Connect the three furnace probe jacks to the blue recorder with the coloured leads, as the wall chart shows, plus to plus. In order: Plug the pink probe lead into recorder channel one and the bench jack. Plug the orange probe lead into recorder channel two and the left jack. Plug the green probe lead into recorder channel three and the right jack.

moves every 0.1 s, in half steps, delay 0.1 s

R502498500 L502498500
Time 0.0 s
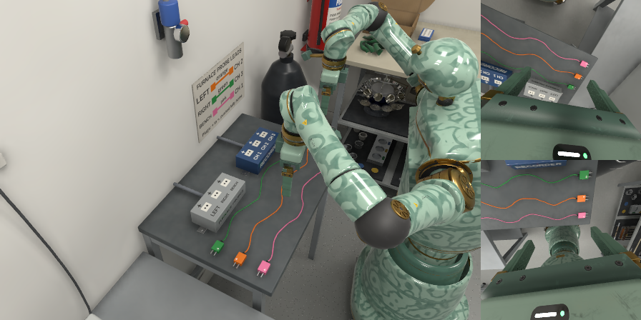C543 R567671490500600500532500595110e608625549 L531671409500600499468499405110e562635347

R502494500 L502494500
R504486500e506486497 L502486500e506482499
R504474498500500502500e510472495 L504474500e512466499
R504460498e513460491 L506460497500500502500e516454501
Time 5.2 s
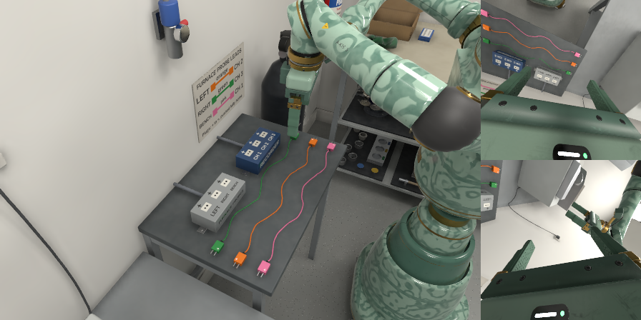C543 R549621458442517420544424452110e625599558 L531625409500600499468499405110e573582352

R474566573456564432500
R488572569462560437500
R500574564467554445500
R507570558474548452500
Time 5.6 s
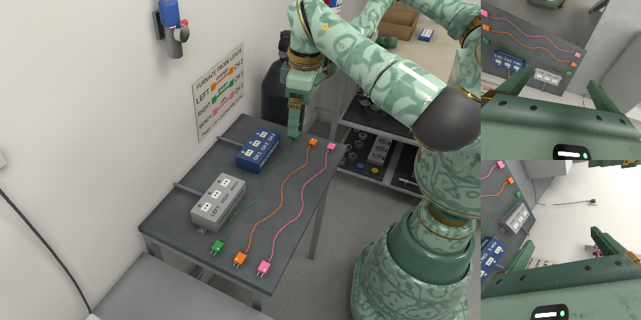C543 R545635473422530445482405474110e628605562 L531625409500600499468499405110e573582352

R513562551480542460500
R516552541485534465500
R515542533488526473500
R512528523492518483500
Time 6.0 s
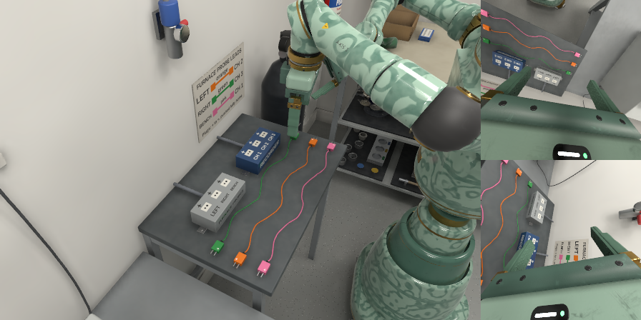C543 R547647482420544461454412495110e630609564 L531625409500600499468499405110e573582352

R509514513497512490500
R504506504
hold
hold
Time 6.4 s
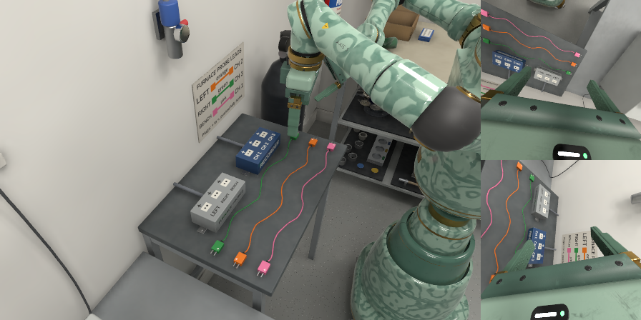C543 R549651486420550466446416503110e631609564 L531625409500600499468499405110e573582352

hold
hold
hold
R502498500
hold
R502498500
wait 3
B503502499
B506505498
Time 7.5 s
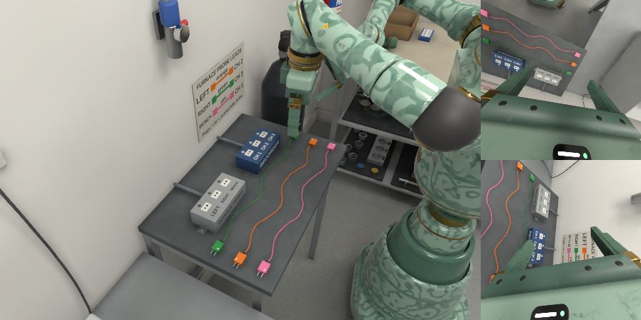C543 R549651485420550466446416503110e631609564 L531625409500600499468499405110e573582352

B508508497
B511510495
B514512494
B516514494
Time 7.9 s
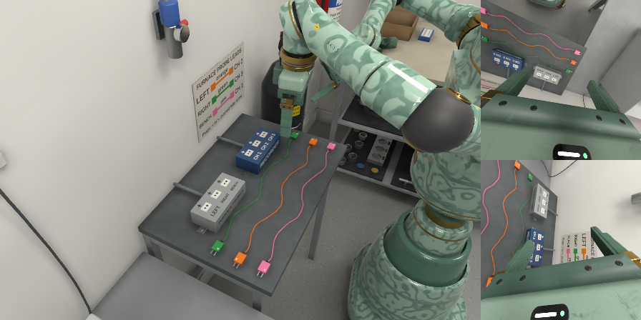C543 R546651485420550467446416503110e628609563 L527625409500600499467499405110e568582351

B518516493
B521518491
B523520491
B524521491
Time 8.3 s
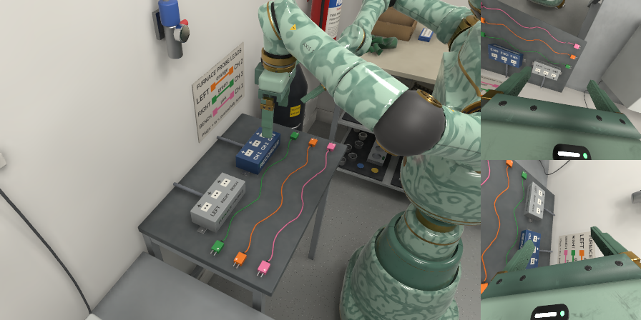C543 R537651484419550469446416505110e621609560 L517625408500600499465499406110e557582349

B526522490
B527523489
B528524489
B528525489
